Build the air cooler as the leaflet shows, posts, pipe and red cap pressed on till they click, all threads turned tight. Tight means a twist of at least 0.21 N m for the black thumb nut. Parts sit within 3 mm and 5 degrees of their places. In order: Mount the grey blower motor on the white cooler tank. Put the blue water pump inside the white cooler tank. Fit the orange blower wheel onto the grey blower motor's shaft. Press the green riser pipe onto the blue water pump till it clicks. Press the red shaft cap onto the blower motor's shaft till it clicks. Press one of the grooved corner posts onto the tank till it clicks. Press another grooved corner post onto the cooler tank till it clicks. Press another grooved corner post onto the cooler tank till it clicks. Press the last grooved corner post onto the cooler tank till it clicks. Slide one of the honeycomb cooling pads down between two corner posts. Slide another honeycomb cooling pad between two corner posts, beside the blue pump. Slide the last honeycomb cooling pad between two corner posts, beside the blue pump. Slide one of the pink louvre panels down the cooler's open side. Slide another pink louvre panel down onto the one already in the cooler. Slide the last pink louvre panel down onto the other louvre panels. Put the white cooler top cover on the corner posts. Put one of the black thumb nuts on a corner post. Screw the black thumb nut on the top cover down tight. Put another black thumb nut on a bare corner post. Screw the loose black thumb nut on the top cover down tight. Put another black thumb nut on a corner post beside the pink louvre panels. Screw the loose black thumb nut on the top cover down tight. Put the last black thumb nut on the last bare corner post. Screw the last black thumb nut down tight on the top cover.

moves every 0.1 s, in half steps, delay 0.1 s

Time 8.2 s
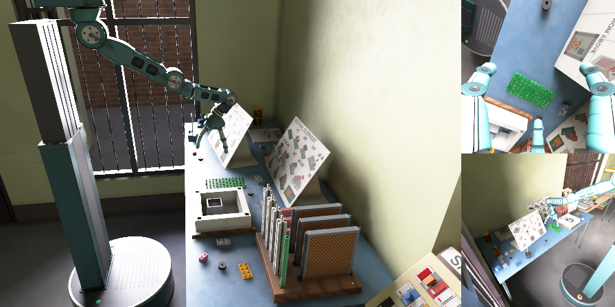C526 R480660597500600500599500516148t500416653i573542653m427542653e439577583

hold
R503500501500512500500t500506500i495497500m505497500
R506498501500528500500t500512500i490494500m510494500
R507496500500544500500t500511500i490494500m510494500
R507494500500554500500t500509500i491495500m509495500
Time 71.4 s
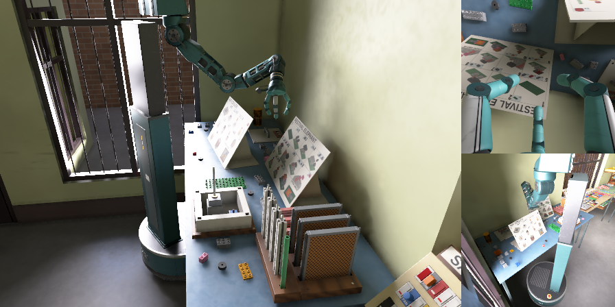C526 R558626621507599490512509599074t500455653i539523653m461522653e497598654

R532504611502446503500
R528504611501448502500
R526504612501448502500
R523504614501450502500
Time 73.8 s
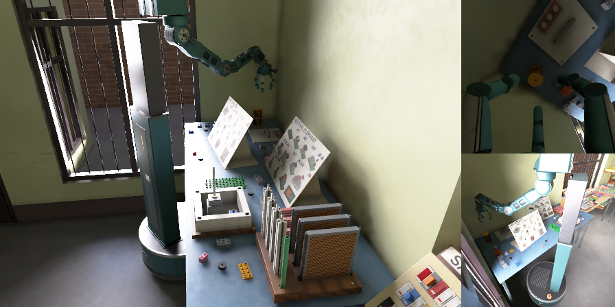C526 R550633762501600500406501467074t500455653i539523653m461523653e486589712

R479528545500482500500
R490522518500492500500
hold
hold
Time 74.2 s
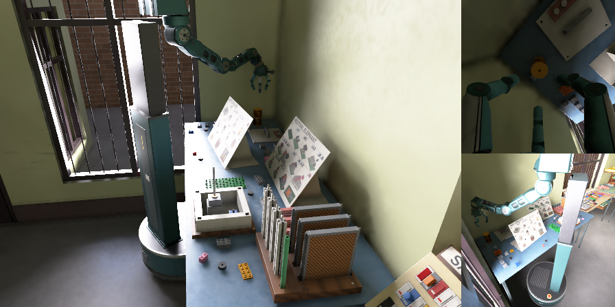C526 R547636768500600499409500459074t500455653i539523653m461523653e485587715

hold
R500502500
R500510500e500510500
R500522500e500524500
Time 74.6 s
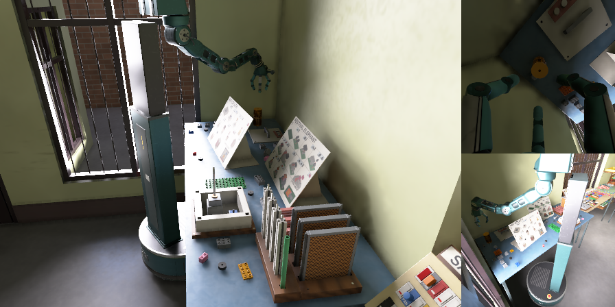C526 R548637768500600500409500459074t500455653i539523653m461523653e485588715

R500538500e499540498
R500550500e499546498
R500558500e499548498
R500554500e499546498
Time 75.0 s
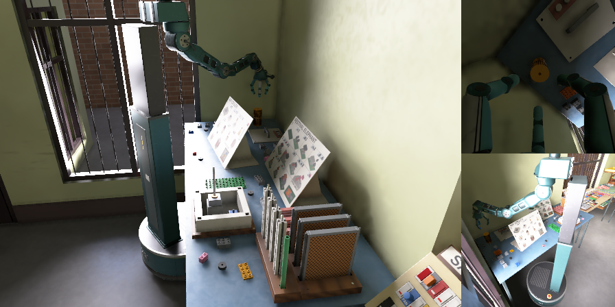C526 R548647768500600500409500459074t500455653i539523653m461523653e485597715

R500544500e500544500
R500540500e500544500
R500544500e500546500
R500544500e500546500
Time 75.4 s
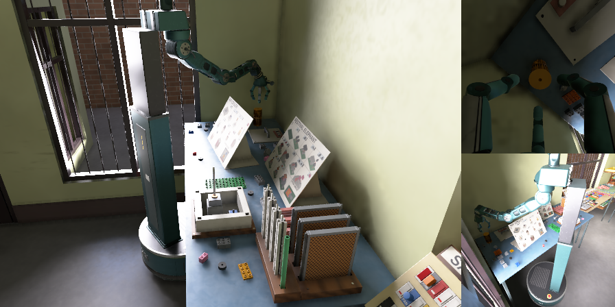C526 R547656768500600500409500459074t500455653i539523653m461523653e485606715

R500536500e500544500
R500520500e500532500
hold
hold
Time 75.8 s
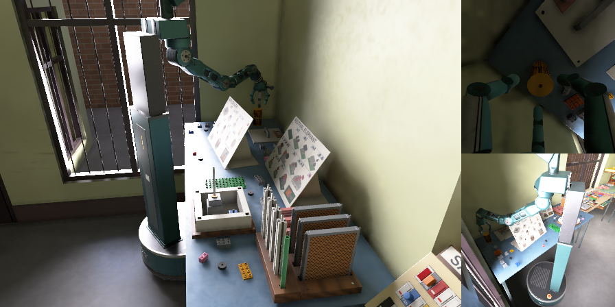C526 R548661768501600500409500459074t500455653i539523653m461523653e485613715

hold
hold
hold
R500502500
hold
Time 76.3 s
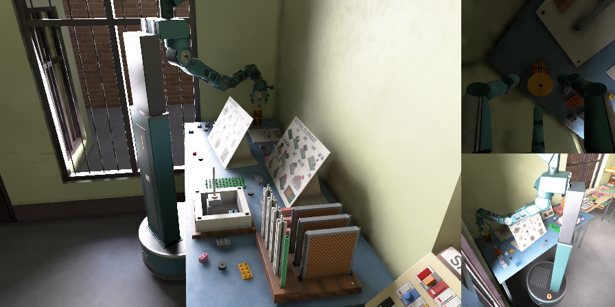C526 R548661768500600500409500459074t500455653i539523653m461523653e485612715

hold
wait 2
R491520501
R484540501
R487548502501500502500
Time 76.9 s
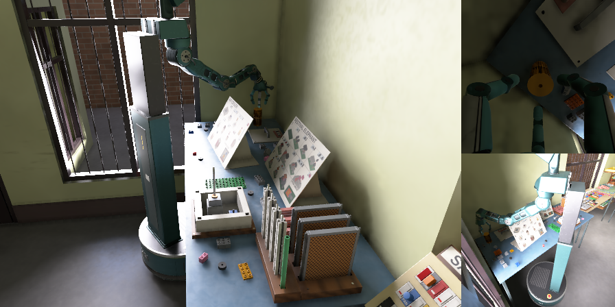C526 R546664768500600500409500459074t500455653i539523653m461523653e483614714

R496538501
R500532500
R499524498
R500514500
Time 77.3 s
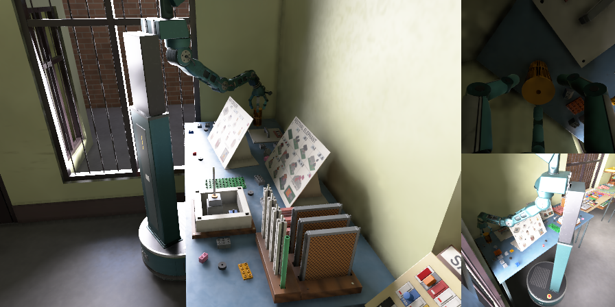C526 R545672768500600500409500459074t500455653i539523653m461523653e483615714

hold
hold
hold
Rt500506500i495497500m505497500
Rt500512500i490494500m510494500
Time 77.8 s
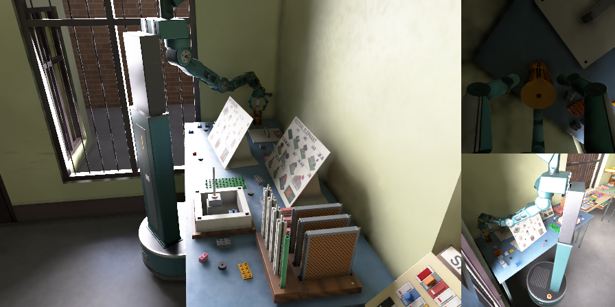C526 R545673768500600500409500459073t500455653i539523653m461522653e483615714

Rt500512500i489494500m511494500
Rt500502499i498499499m502499499
Rt500507498i491495497m508495497
Rt500516494i481489492m519489492
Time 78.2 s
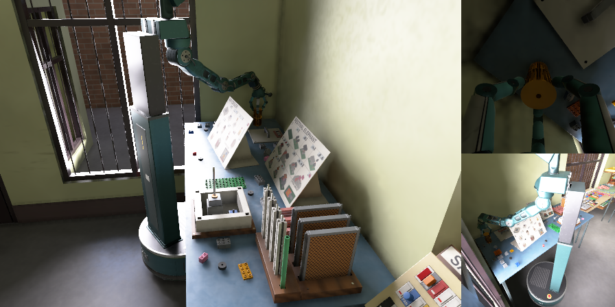C526 R545673768500600500409500459056t500464653i532519652m468518653e483615714

Rt500523492i472484488m527484488
hold
hold
hold
R500468500
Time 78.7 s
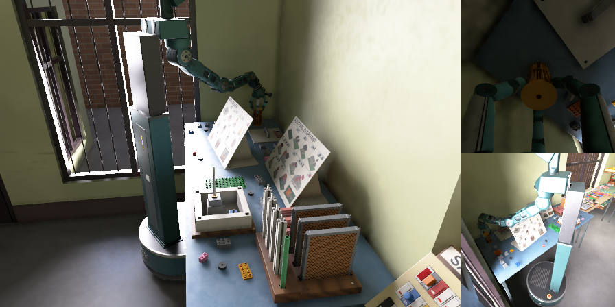C526 R545673768500600500409500459052t500467652i531518652m471517652e483615714

R502436499
R505410497500504500500
R507402493500506500500
R512394492500510500500
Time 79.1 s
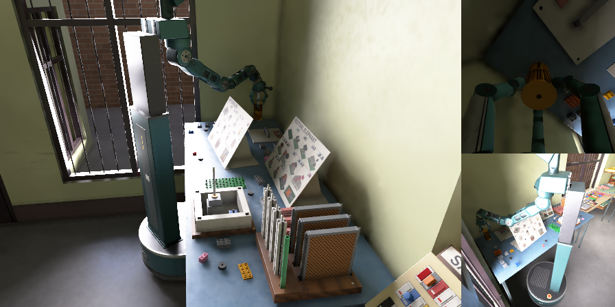C526 R546657768500600501408500461052t500467652i531518652m471517652e484613715

R513394491500512500500
R513396491500514500500
R512398490498514501500
R512396490498512501500
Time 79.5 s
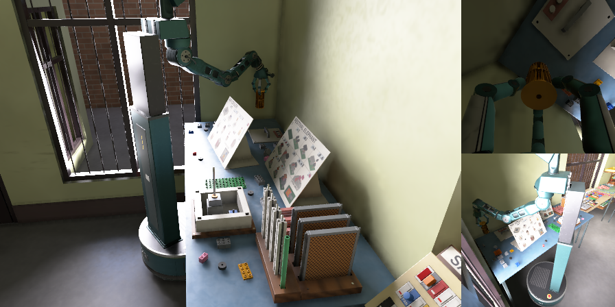C526 R549635766500600501405500470052t500467652i531518652m471517652e489604718

R514394488499512498500
R514396488499512498500
R512396490500514500500
R512400490498512501500
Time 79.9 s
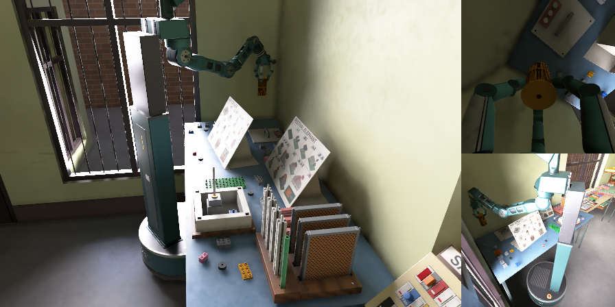C526 R551613764501600500402501479052t500467652i531518652m471517652e493591721

R512406490500512500500
R511422491500510500500
R507440493500508500500
R502466496
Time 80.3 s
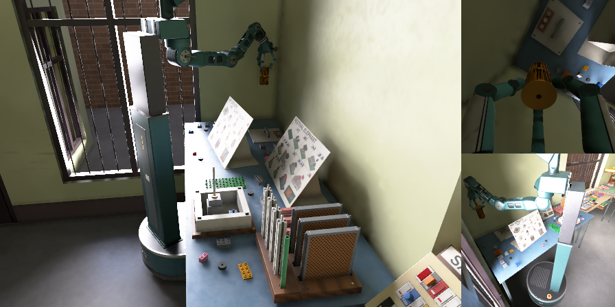C526 R554597762501600500401501486052t500467652i531518652m471517652e496577722

hold
hold
hold
hold
B499500500
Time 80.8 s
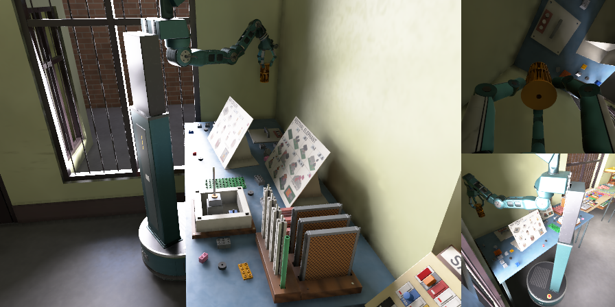C526 R554595761501600500401501487052t500467652i531518652m471517652e496576722

B494500497
B485500492
B473500484
B462501478
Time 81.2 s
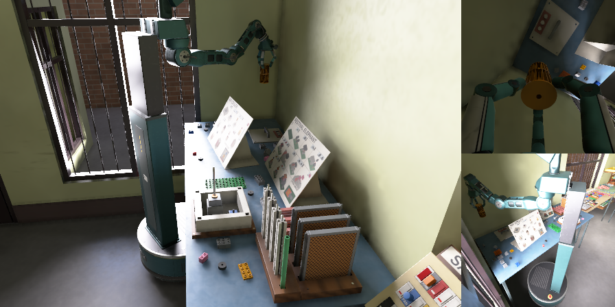C526 R552596756500600500401500489052t500467652i531518652m471517652e493576717

R495492492i473484488m526487489 B452501472
Rm526487489 B444502469
Rm526487489 B438502466
Rm526487489 B433502463
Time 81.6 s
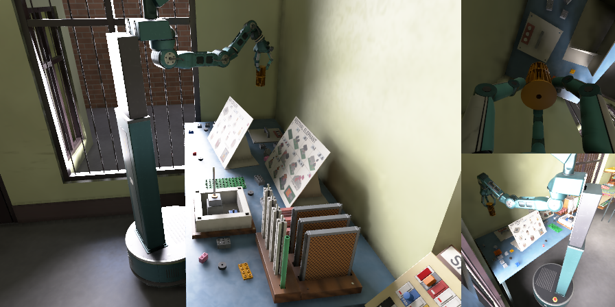C526 R542596730501600500400501498052t500467652i531518652m471517652e481576697

Rm526487489 B431502462
R497498499m526487489 B430503460
Rm526487489 B431503461
Rm526487489 B434502464
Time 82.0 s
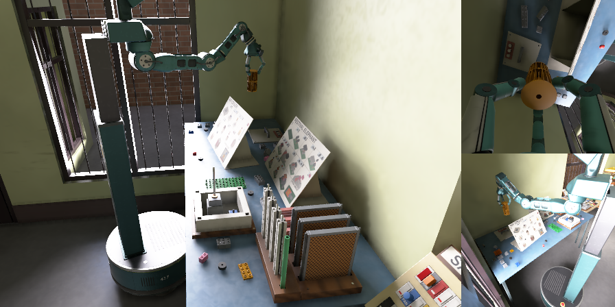C526 R527595699501600500400501509052t500467652i531518652m471517652e462576673

Rm526487489 B439502468
Rm526487489 B447502470
Rm526487489 B455501474
Rm526487489 B464501481
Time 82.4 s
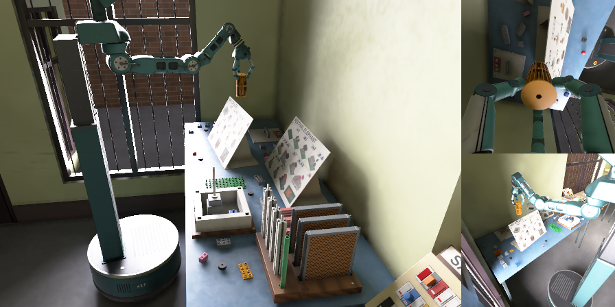C526 R511595676501600500402501518052t500467652i531518652m471517652e445576656

Rm526487489 B475501487
R503502505m526487489 B486501493
Rm526487489 B496500496
Rm526487489 B500500491
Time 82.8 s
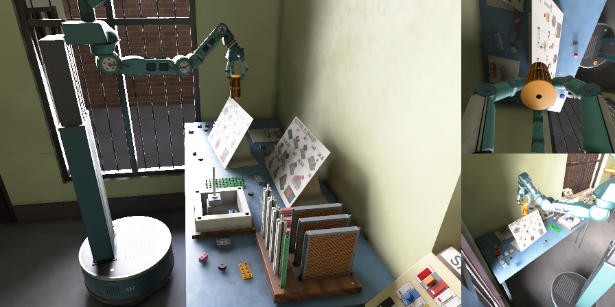C526 R506595670501600500402501520052t500467652i531518652m471517652e439576652

Rm526487489 B501500480
R502502496m526487489 B500500469
Rm526487489 B500500459
R497496492m526487489 B500500450
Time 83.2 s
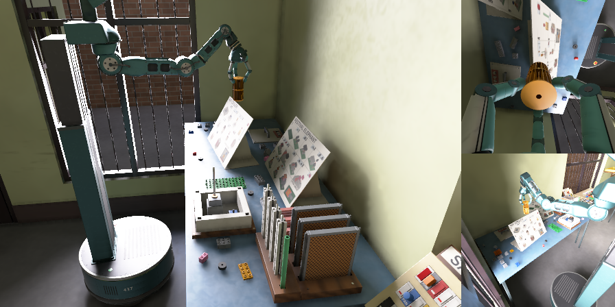C526 R511596657501600500404501528052t500467652i531518652m471517652e442576644

Rm526487489 B500500442
R502500499m526487489 B500500435
Rm526487489 B501500429
R501500497m526487489 B501501423
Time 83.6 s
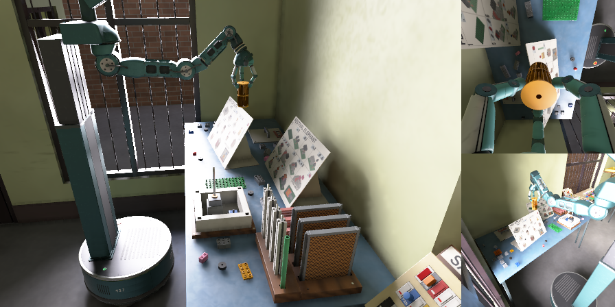C526 R516596626500600500411501545052t500467652i531518652m471517652e447576625

Rm526487489 B500501419
Rm526487489 B500500417
Rm526488489 B500500416
Rm526488489 B501501415
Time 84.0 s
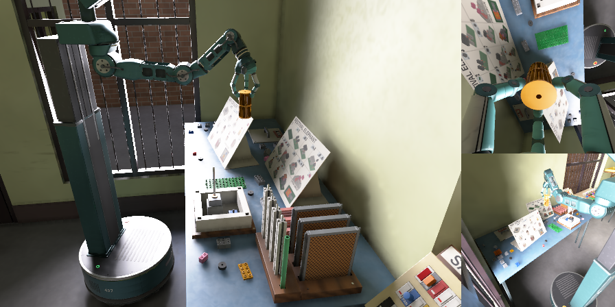C526 R515595584500600500424501564052t500467652i531518652m471517652e447576600

Rm526488489 B500501416
Rm526488489 B501501419
Rm526488489 B500501423
Rm526488489 B501501428
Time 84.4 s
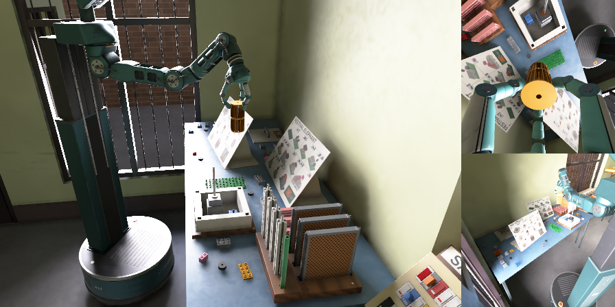C526 R504596544500600500441500581052t500467652i531518652m471517652e442576576

Rm526488489 B500501435
Rm526488489 B501501442
Rm526488489 B500501450
Rm526488489 B501501459
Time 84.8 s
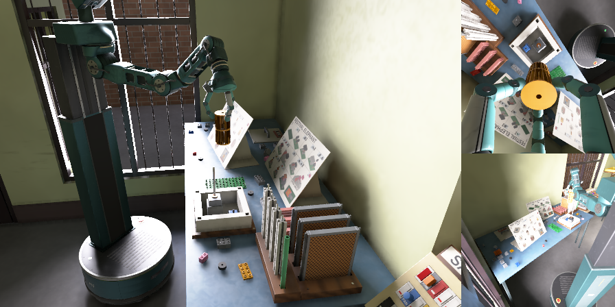C526 R490595518500600500456501590052t500467652i531518652m471517652e434576560

R502500503m526488489 B500501469
Rm526488489 B501501480
Rm527488489 B500501490
R501498504m527488489
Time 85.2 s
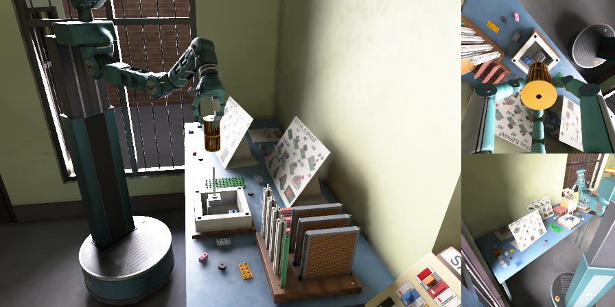C526 R483596508500600500462501592052t500467652i531518652m471517652e431576554

Rm527488489
Rm526488489
Rm527488489
Rm527488489
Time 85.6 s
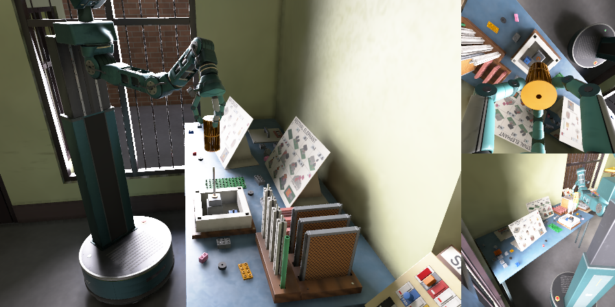C526 R483595509500600499462501592052t500467652i531518652m471517652e431576554

Rm527488489
Rm527488489
Rm527488489
Rm527488489
Rm527488489
R500510500m527488489
R501538502m527488489
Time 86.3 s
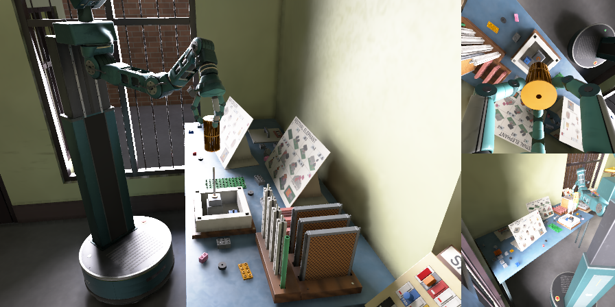C526 R483596509500600499462501592052t500467652i531518652m471517652e431577554

R501566502m527489489
R501574502m527489489
R501560502m527489489
R501532502m527489489
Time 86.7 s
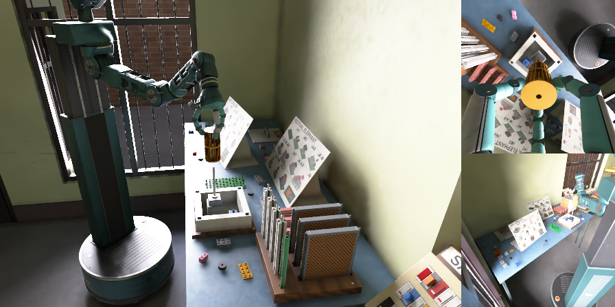C526 R484609509500600499461501592052t500467652i531518652m471517652e429587555

R498510501m527489489
Rm527489489
Ri473484488m527489489
Ri473484488m527489489
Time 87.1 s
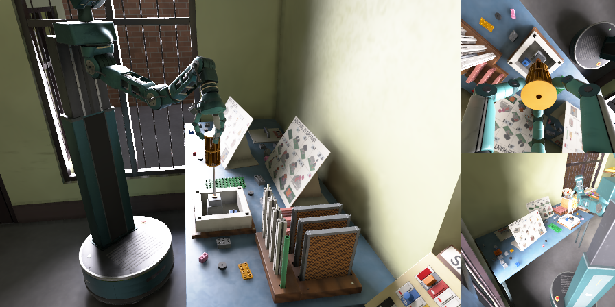C526 R484611509500600499462501592052t500467652i531518652m471517652e429588556

Ri473484488m527489489
Ri473484488m527489489
Ri473484488m527489489
Ri473484488m527489489
Ri473484487m527489489
R500502500i473484487m527489489
R503514501i473484487m527489489
R503524501i473483487m527489489
R503520501i473483487m527489489
R500510500i473483487m527489489
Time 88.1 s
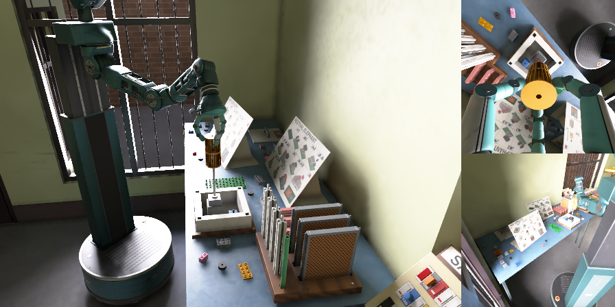C526 R484614509500600499462501592052t500467652i531518652m471517652e429590556

R500506500i473483487m527489489
R500508500i473483487m527489489
R500508500i473483487m527489489
R500508500i473483487m527489489
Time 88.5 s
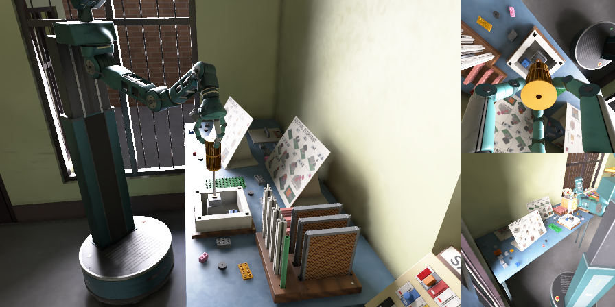C526 R484616509500600499462501592052t500467652i530518652m471517652e428591556

Ri473483487m527489489
Ri473483487m527489489
Ri473483487m527489489
Ri473483487m527489489
R498506501i473483487m527489489
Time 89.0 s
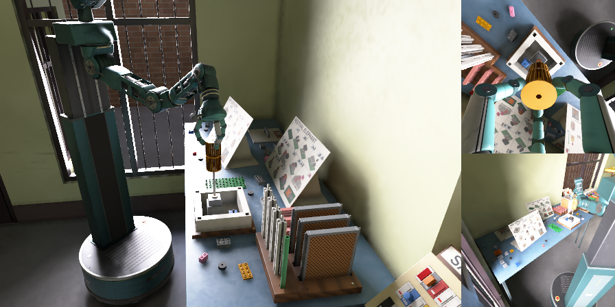C526 R484616509500600499462501592052t500467652i531518652m471517652e428591556

R498528501i473483487m527489489
R500554500i473483487m527489489
R500576500i473483487m527489489
R500586500i473483487m527489489
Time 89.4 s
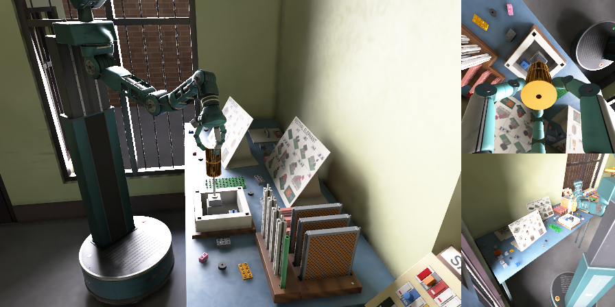C526 R484626509500600499462501592052t500467652i530518652m471517652e426597557

R500582500i473483487m527489489
R500570500i473483487m527490489
R500554500i473483487m527490489
R500542500i473483487m527490489
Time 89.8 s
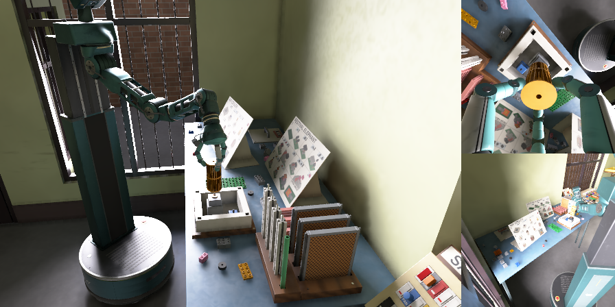C526 R484641509500600500461500592052t500467652i530518652m471517652e424604559

R500532500i473483487m527490489
R498524501i473483487m526490489
R500518500i473483487m526490489
R500512500i473483487m526490489
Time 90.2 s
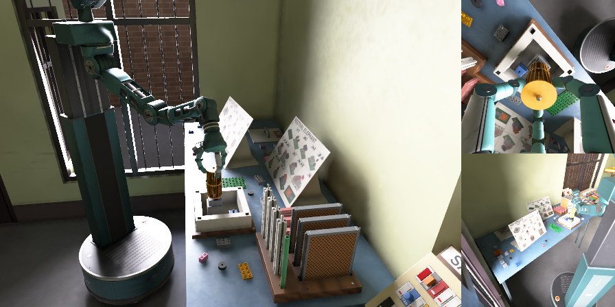C526 R484647509500600499461501592052t500467652i530518652m471517652e423606560

R500506500i473483487m527490489
Ri473483487m526490489
Ri473483487m526490489
Ri473483487m526490489
Rt500513495i481488493m518493494
Rt500503499i495497499m504498499
Rt500499500i501500500m499500500
R500502500t500499500i501501500m499501500
Rt500499500i501501500m499501500
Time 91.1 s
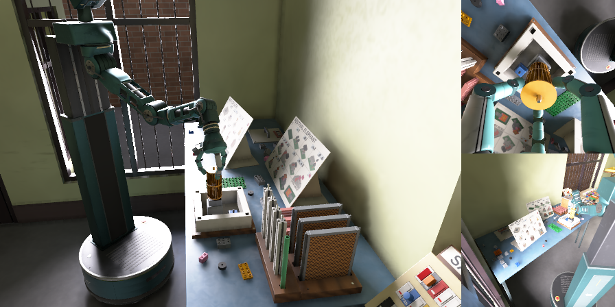C526 R484647509500600499462501592056t500465652i532519652m469518652e423606559

Rt500498500i502501500m498501500
R498498501t500493500i505503500m495503500
R498490501t500493500i506503500m495503500
R500482500i503502500
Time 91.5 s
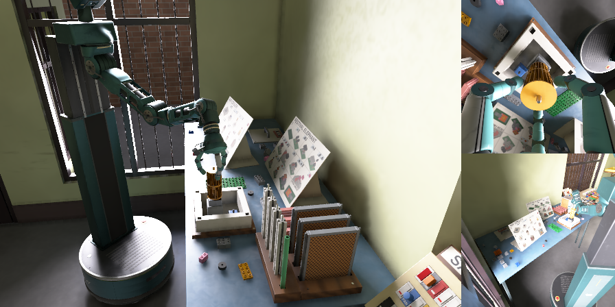C526 R484647509500600499462501592066t500459652i536521652m465520652e423606560

R500476500
R500470500
R500462500
R500460500m499500501
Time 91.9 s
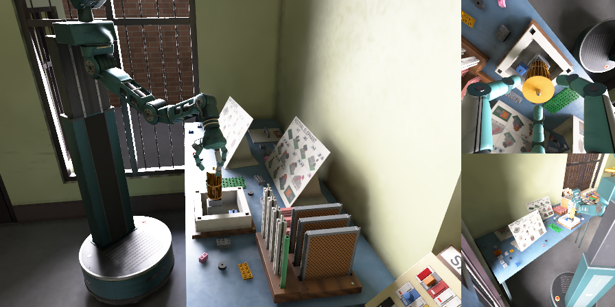C526 R484641509500600499462501592069t500457652i537522652m463521652e424604559

R500474500
hold
hold
hold
R500496500
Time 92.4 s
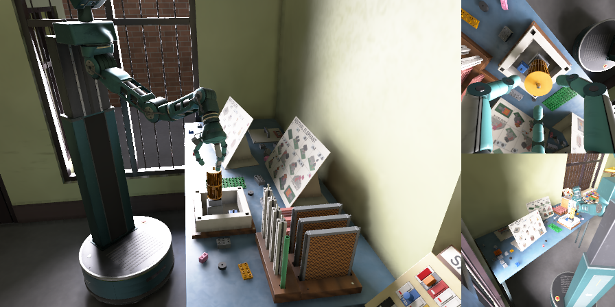C526 R484638509500600499462501592070t500457652i537522652m462522653e424602559

R500484500e500484500
R500468500e500466500
R500454500e500454500
R498446501e502452499
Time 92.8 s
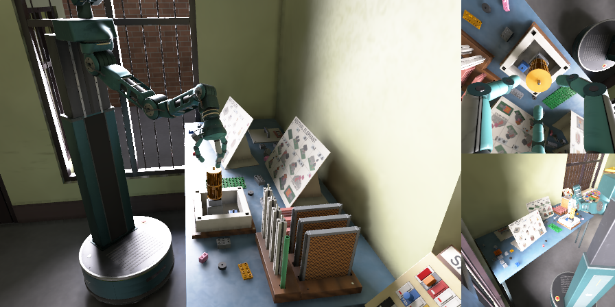C526 R484632509500600499462501592070t500457652i537522652m462522653e424597559

R500446500e502452499
R500452500e502454499
R500456500e500456500
R500458500e500458500
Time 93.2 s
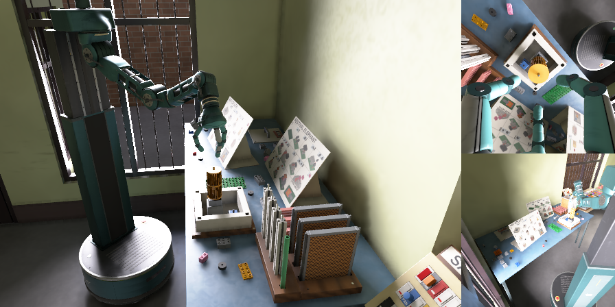C526 R484621509500600499462501592070t500457652i537522652m462522653e425587558

R500460500e500458500
R500460500e500458500
R500458500e500458500
R500460500e500460500
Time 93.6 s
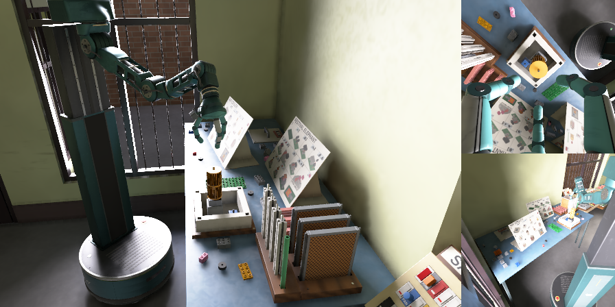C526 R484612509500600499462501592070t500457652i537522652m462522653e425578558

R500464500e498462501
R500476500e497468502
hold
R498498501
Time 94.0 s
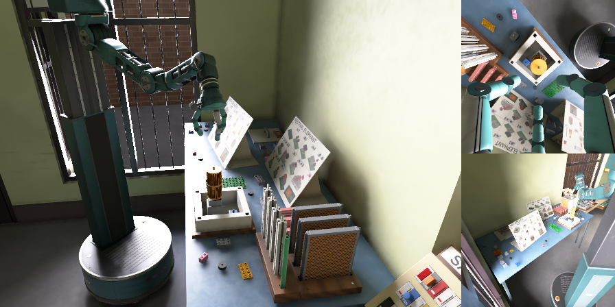C526 R484607509500600499462501592070t500457652i537522652m462522653e424572559

R500500500
hold
hold
B501500499
